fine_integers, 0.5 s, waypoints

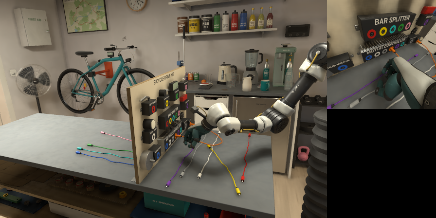R 516 -487 83, 50 -5 -87, -28 -96 -10, 12, tips 17 28 107, 17 66 108, 6 43 74, -10 40 66, -22 39 59. Base. Camera 1125 264 560, -52 -80 -29, -83 56 -5
51649,-48695,8342,-29751,4656,-8048,1168,1719,2807,10667,1726,6622,10808,631,4329,7427,-966,4016,6604,-2160,3871,5899,0,0,0

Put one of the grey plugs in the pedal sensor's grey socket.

54422,-46682,7160,-28945,-4439,-7487,1185,1726,2787,10669,1686,6621,10797,655,4313,7377,-972,4014,6566,-2141,3873,5904,8,-4,1
